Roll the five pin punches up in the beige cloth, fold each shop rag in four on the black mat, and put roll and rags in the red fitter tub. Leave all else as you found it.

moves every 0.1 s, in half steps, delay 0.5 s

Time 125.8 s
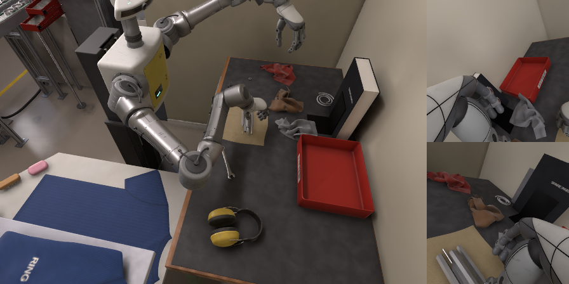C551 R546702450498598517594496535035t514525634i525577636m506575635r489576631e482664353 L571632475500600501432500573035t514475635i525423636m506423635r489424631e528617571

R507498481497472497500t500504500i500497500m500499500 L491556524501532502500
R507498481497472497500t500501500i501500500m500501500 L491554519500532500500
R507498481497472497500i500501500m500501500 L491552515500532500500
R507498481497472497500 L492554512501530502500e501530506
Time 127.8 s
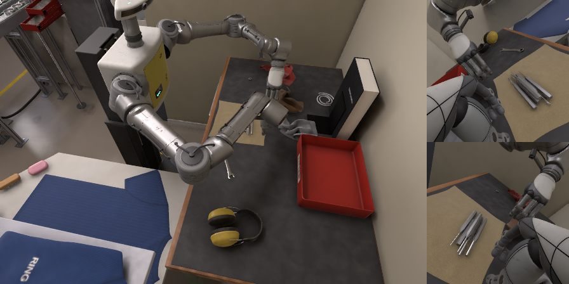C551 R555702430500600500520500598029t515528634i525573635m506574635r489574631e483652352 L567701479499600500520500598030t515473634i525427636m506426635r489425631e529660577

hold
R497498499
R497498497 L496496502
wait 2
L497498499
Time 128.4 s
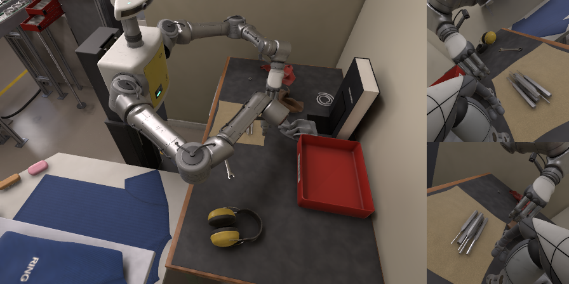C551 R555702430500600500519500598029t515528634i525573635m506574635r489574631e483652352 L567702479500600500520500598030t515473634i525427636m506426635r489425631e529660577

hold
R498502501 L497500499e504496494
R498506501 L498506501
R496512502 L498512501
R496518502 L496518500
R498524501 L496524500
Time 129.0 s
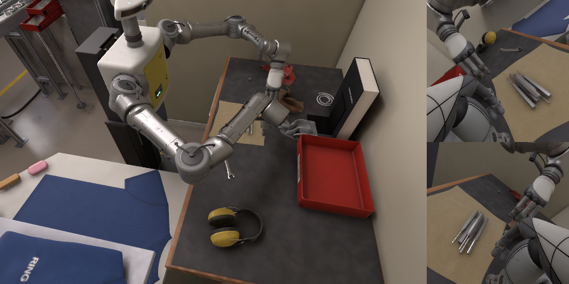C551 R555702430500600500519500598029t515528634i525573635m506574635r489574631e483652352 L567702479500600500520500598030t515473634i525427636m506426635r489425631e529660577

R498530501500502500500 L496530500
R496532502 L496536500
R496534502 L496536500
R496532502 L496532500
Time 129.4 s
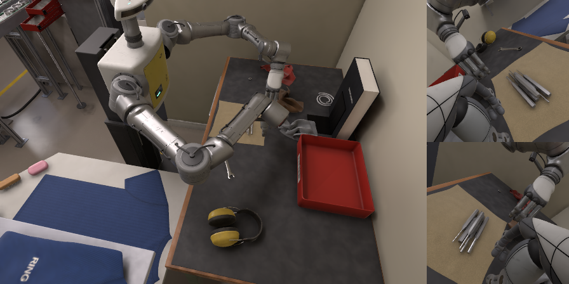C551 R555704430500600500519500598029t515528634i525573635m506574635r489574631e483653352 L567704479500600500520500598030t515473634i525427636m506426635r489425631e529661577

R496526502 L495526498
R498518501e505508506 L495520498
R498514501e504502505 L497514499
R498508501e504504505 L498510501
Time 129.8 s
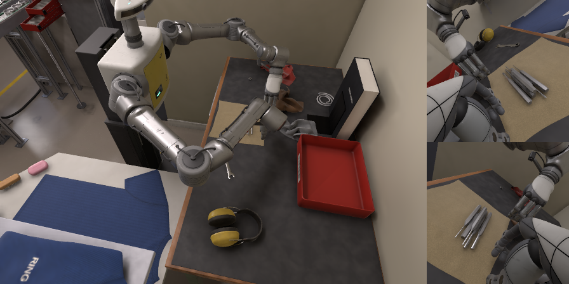C551 R555711430500600500520500598029t515528634i525573635m506574635r489574631e483658353 L566711479500600500520500598030t515473634i525427636m506426635r489425631e528665577

hold
hold
hold
R497500499
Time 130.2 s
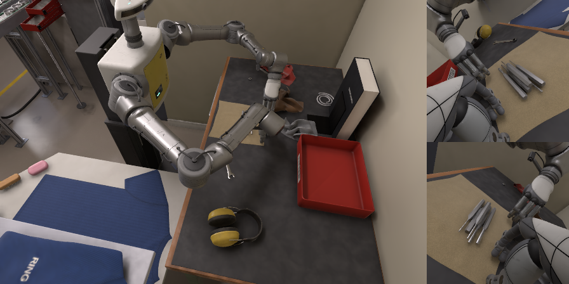C551 R555717430500600500520500598029t515528634i525573635m506574635r489574631e483659353 L566717478500600500520500598030t515473634i525427636m506426635r489425631e528668577

R497502499 L498502501
R498502501 L498504501
R496502502 L497506499
R496504502 L497504499
R497504499 L496506502i500499500
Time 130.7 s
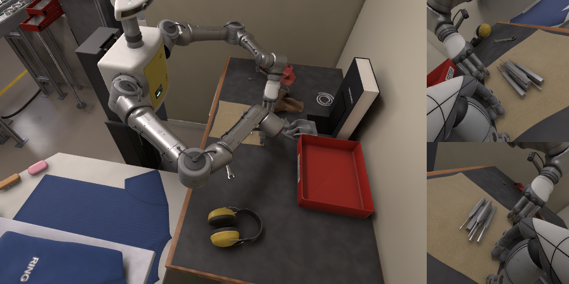C551 R555718430500600500520500598029t515528634i525573635m506574635r489574631e483660353 L566718478500600500520500598030t515473634i525427636m506426635r489425631e528668577

R497506499
hold
Rt500499501 L498506501501500502500m500499500
hold
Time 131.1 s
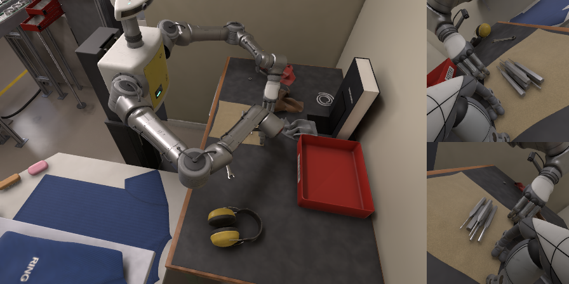C551 R555719430500600500520500598029t515528634i525573635m506574635r489574631e483660353 L566718478500600500520500598030t515473634i525427635m506427635r489425631e528669577

hold
R498506501t500501500i500498500m500498500r500498500 L497504499t500498500r500503500
R499504503t500506499i500497500m500499500r500495500 L497504497t501493499i500503500m500501500r500506500
R500504504t501513497i500493499m500497499r500495500 L497502497t501487497i500506499m500503499
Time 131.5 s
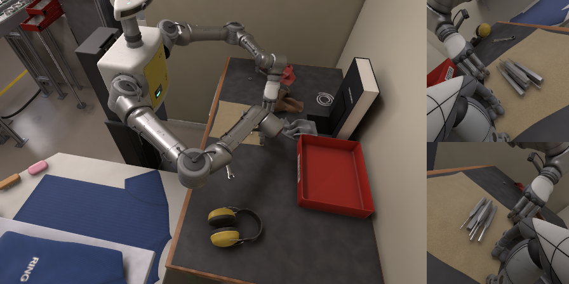C551 R555719430500600500520500598029t515528634i524573635m506574635r489574631e483660353 L566718478500600500520500598029t515472634i525427635m506427635r489425631e528669577

Rt502521494i499490497m500495498r500496500 L496502495t502479494i499510497m500506498r500504500
R499504503t501518494i499490497m500494498r500497500 L496502495t501482494i499511497m500506498r500503500
R497504503t500512496i499491497m500495499r500497500 L497502497t500488496m500505499
R497502503t499504499i500495499 L497500497t499499500i500502500m500502500r500502500
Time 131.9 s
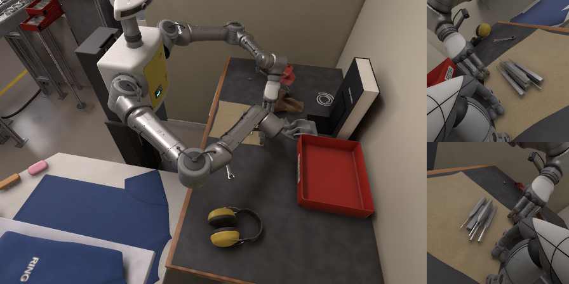C551 R555719431500600500520500598027t515529634i525572635m506573635r489572631e483660353 L566718478500600500520500598029t515472634i525427635m506426635r489428631e528669577

R498500505t499503500i500496499m500497500r500498500 L496498495t497515506i501494503m500498502
R498502505t499503499i500496499r500498500 L498498495t498511506i501497503m500501503r500504500
R498502505t499504499i499496499m500497500r500497500 L498500495t498507504i501499502m500501502r500505500
R498502505t499505498i499495499r500497500 Lt500499501i500502501m500503501r500505500
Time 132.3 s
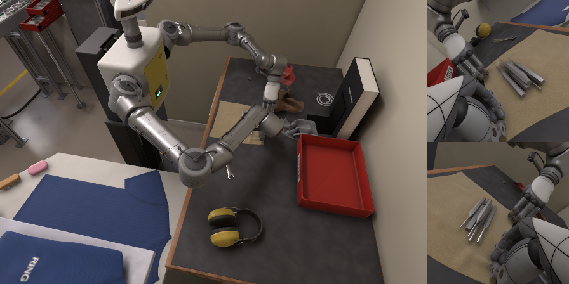C551 R555719432500600500520500598000t519549628i524563633m506567633r489567631e483661354 L565719477500600500520500598000t519451629i524438632m506432633r489433631e528669576

R500504504t499505498m500498500 L498504496t501496500i500504500m500505500r500505500
R500504504t499506498i500495499r500498500 L498504495i500504500r500505500
R500504504t499507498i500495499m500498500 Lt501496500i500505500m500505500r500505500
Rt499507498r500498500 L497504497t501497500i500504500m500505500r500505500
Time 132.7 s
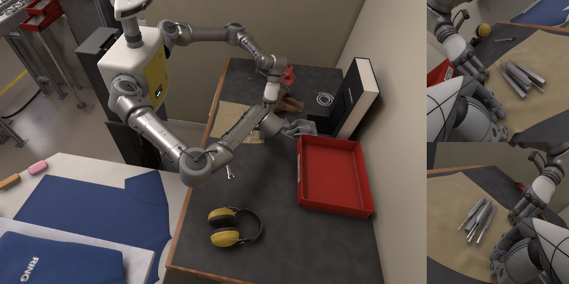C551 R555719432500600500520500598000t519550629i524561632m506563633r489565631e484661354 L565718476500600500520500598010t517461634i525436635m506434635r489436631e528669575

Rt500508497 Lt501497500i500504500m500505500r500505500
Rt500508497i499494498m500498500r500498500 Lt501496500i500505500m500505500r500505500
Rt500508497 L500504500t501496500i500505500m500505500
Rt500508497 Lt501496500i500505499m500505500
